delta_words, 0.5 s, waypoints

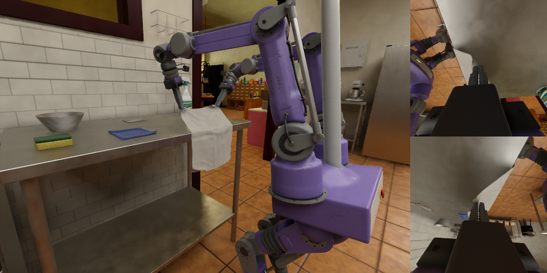R 69 93 1081, -45 79 -43, 70 1 -71, 2. L -110 92 907, 24 94 24, -70 -1 72, 2. Camera 1102, 0 25 97, 100 -2 0

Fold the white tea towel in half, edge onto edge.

R left 61 down 35 away 63 tipaway 2 tipleft 2 close 2 L left 61 down 35 away 62 tipaway 2 tipleft 2 open 3
